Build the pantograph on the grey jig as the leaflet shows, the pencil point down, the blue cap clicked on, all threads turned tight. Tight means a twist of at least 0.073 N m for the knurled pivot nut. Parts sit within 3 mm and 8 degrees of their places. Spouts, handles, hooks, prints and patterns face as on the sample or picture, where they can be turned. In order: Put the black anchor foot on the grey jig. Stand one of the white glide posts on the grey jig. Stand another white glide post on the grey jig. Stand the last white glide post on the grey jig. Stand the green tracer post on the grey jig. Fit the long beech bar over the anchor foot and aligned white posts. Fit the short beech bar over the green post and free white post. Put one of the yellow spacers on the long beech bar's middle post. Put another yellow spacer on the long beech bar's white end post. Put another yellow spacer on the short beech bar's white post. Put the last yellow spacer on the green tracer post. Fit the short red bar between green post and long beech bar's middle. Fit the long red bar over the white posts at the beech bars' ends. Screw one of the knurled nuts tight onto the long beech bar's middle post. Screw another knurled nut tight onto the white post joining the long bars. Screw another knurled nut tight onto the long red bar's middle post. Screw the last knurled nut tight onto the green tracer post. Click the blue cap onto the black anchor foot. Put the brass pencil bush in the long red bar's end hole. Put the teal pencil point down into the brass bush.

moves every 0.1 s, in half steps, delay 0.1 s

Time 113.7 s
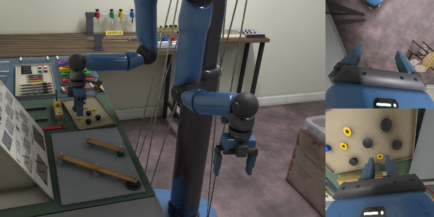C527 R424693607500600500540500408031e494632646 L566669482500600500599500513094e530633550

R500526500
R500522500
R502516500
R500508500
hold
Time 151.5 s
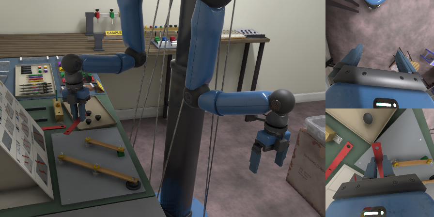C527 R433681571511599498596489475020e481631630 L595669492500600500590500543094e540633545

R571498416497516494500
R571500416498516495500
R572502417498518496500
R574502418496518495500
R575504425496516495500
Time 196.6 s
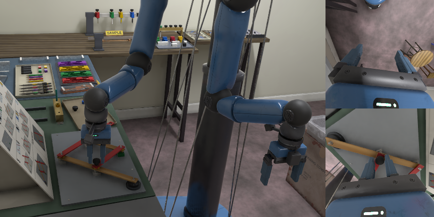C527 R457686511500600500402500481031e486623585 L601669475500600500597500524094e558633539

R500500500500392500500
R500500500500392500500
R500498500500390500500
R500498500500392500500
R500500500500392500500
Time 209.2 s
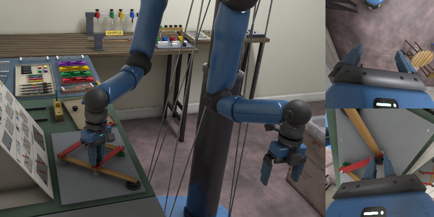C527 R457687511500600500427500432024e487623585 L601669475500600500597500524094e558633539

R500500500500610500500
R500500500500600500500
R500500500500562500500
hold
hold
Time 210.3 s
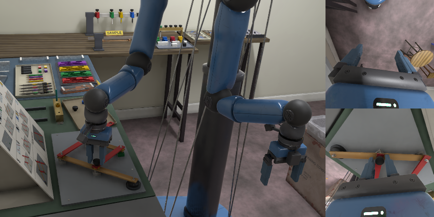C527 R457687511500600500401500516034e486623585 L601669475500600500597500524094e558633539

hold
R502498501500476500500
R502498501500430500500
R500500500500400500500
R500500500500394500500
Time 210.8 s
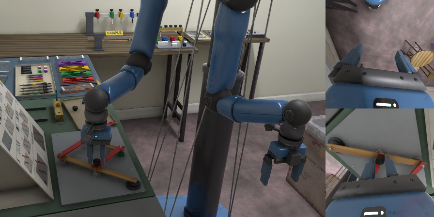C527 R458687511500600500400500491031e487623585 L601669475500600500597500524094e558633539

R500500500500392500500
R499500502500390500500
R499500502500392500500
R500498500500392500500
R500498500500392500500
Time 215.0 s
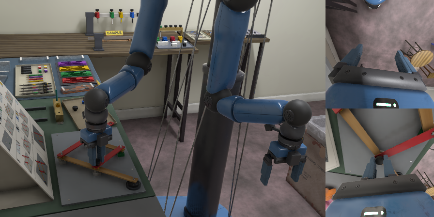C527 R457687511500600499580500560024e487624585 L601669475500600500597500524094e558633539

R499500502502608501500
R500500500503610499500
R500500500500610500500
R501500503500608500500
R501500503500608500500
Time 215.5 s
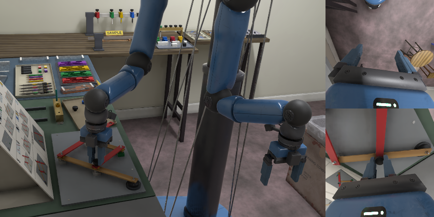C527 R457687511500600500592500460024e487623585 L601669475500600500597500524094e558633539

R500500500500608500500
R500500500500608500500
R500500500500608500500
R500500500500610500500
R500500500498610499500
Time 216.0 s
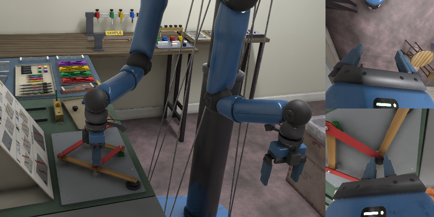C527 R457687511500600500512500401024e487623585 L601669475500600500597500524094e558633539

R500500500498608499500
R500500500500608500500
R500500500500608500500
R500500500500608500500
R500500500500608500500
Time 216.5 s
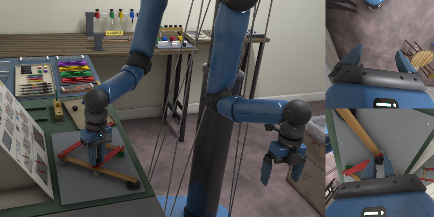C527 R457687511500600500420500440024e486623585 L601669475500600500597500524094e558633539

R500500500500608500500
R500500500500602500500
R500500500500564500500
R500500500500474500500
hold
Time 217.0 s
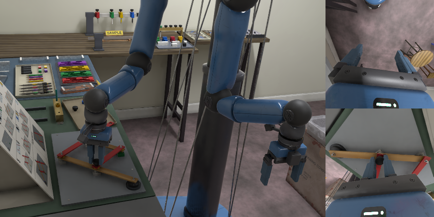C527 R457687511501600500401501510024e486623585 L601669475500600500597500524094e558633539

hold
hold
hold
R500500500500500500510
R500500500500500500507
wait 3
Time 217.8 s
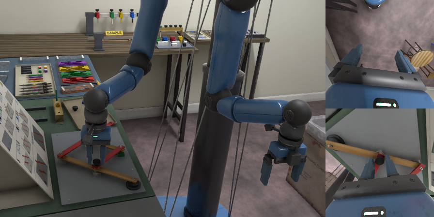C527 R457687511501600500400501495031e486623585 L601669475500600500597500524094e558633539

hold
R500498500500488500500
R500498500500450500500
R500500500500416500500
R502500501500402500500
R502500501498400499500
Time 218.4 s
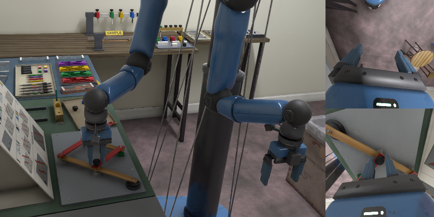C527 R457687511500600500408500461031e486623585 L601669475500600500597500524094e558633539

R500500500498402499500
R499498502500414500500
R500498500500452500500
R500500500500486500500
hold
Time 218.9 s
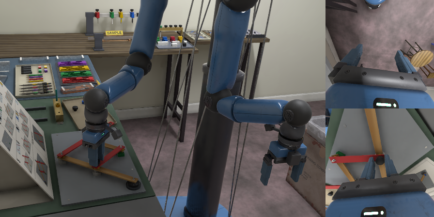C527 R458687511501600500463500407031e487624585 L601669475500600500597500524094e558633539

hold
R500500500500542500489
R500500500500582500500
R500500500500594500500
R500500500500596500500
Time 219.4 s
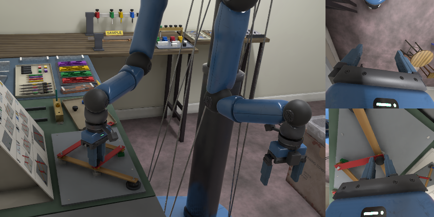C527 R458687511501600500437500423024e486624585 L601669475500600500597500524094e558633539

R500500500500598500500
R500500500502590501493
R500498500500556500500
R502498501500520500500
hold
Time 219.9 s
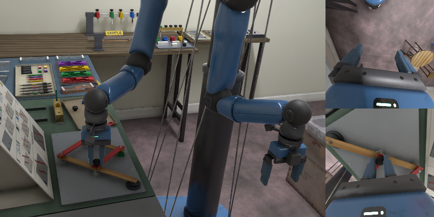C527 R457687511500600500400500490024e487623585 L601669475500600500597500524094e558633539

hold
R500498500500502500510
hold
hold
hold
hold
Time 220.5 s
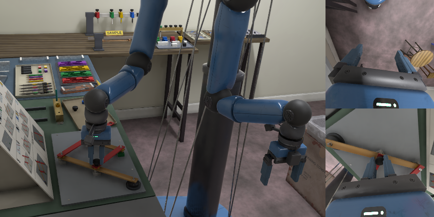C527 R457687511500600500400500492031e487623585 L601669475500600500597500524094e558633539

R501500503
hold
R500500500
hold
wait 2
R501490504500500500503
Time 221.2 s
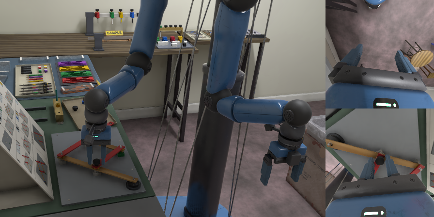C527 R458687511500600500400500492034e487623585 L601669475500600500597500524094e558633539

R499480510500498500500
R498480520500488500500
R497486530500478500500
R494494544501472498500
R493500554500466500500
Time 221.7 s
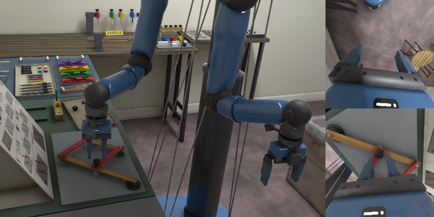C527 R457683515500600500401500484037e487625589 L601669475500600500597500524094e558633539

R492504558500464500500
R492504558500464500500
R492504558500464500500
R494504559502466501500
R494502557502466501500
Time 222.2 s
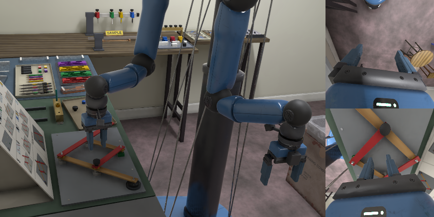C527 R455684531500600499413500451037e491630602 L601669475500600500597500524094e558633539

R492502556500464500500
R492504558500464500500
R492504558500464500500
R492504558502464501500
R494504559502466501500
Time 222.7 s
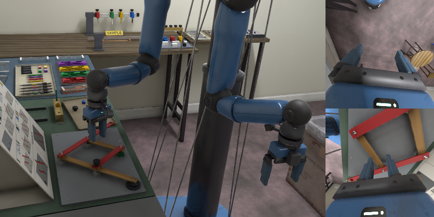C527 R453685547500600499434500425037e496633614 L601669475500600500597500524094e558633539

R494504559500466500500
R492504558500464500500
R492504556500464500500
R492502556500464500500
R492502558502464501500
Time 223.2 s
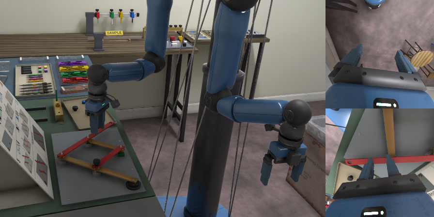C527 R451686563500600499464500407037e502633624 L601669475500600500597500524094e558633539

R492504558502464501500
R492504558500464500500
R492504556500466500500
R494504557502466501500
R494504559502464501500
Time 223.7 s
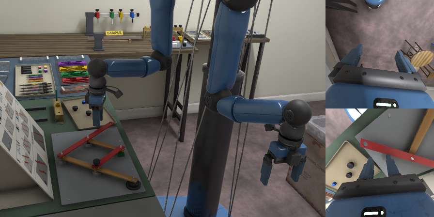C527 R448687580501600499497499400037e510633630 L601669475500600500597500524094e558633539

R492502558499464502500
R492502558499464502500
R492504558502464501500
R494504557502464501500
R492504556500466500500
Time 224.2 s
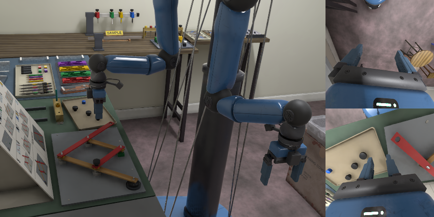C527 R446688596500600499531499405037e518631631 L601669475500600500597500524094e558633539

R493506554500470500500
R494508538502476501500
R498508520502484501500
R499508510
R499506504
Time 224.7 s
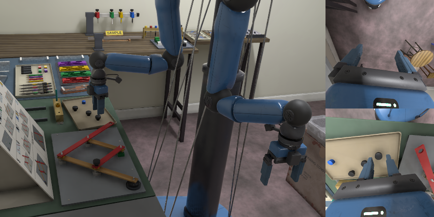C527 R445689608500600499554499416037e522631629 L601669475500600500597500524094e558633539

hold
hold
hold
R498506499500498500500
R498514499
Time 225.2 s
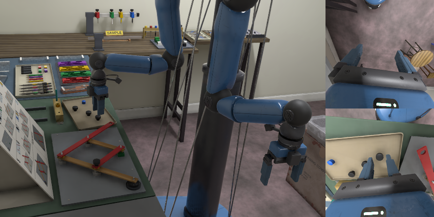C527 R445690608500600500555500416037e522631629 L601669475500600500597500524094e558633539

R498522499
R498526499
R498522499
R500516500
hold
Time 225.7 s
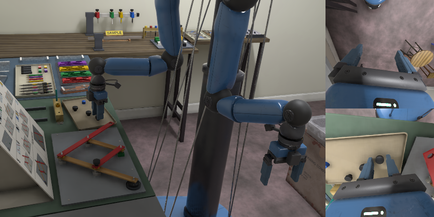C527 R444696608500600500555500417037e521631628 L601669475500600500597500524094e558633539

hold
hold
R500500500500500500483
hold
hold
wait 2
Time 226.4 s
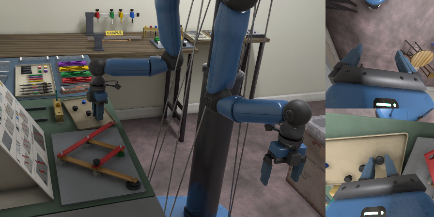C527 R444697608500600500555500417024e521631628 L601669475500600500597500524094e558633539

R500500500500500500493
R500494500
R499484496
R497478489500494500500
R495480482500484500500
R495482469500476500500
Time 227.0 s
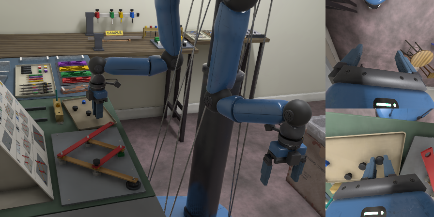C527 R444694607500600500557500418024e521631629 L601669475500600500597500524094e558633539

R493484456500468500500
R491486449500464500500
R490490446500464500500
R491494449501466498500
R491492449498466499500
